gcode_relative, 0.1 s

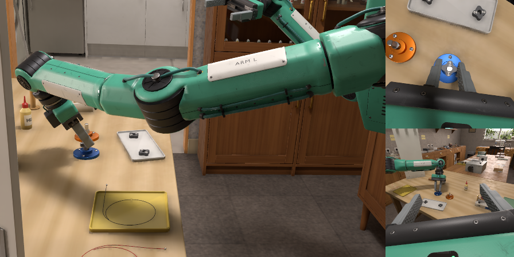R 641 -214 1079, 37 93 -7, 92 -36 18, 110. L 732 277 800, -29 -43 -85, -83 56 -1, 29. Camera -66 1156 1285, 46 -81 -36, -86 -51 5

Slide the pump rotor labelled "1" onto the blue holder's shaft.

T2 G91 G1 X0.2 Y-0.1 Z-0.6 A0.1 B0.2 C-0.1 S63.9
